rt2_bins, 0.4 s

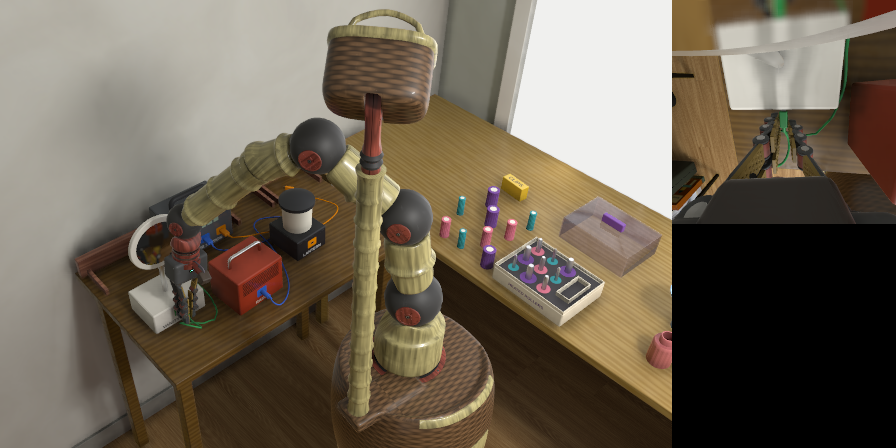R 448 366 838, -2 12 -99, 12 -99 -12, 12. Base. Camera -783 827 2221, 61 -45 -65, -58 -81 2

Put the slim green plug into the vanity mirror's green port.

0 130 129 128 128 128 128 243 128 128 128
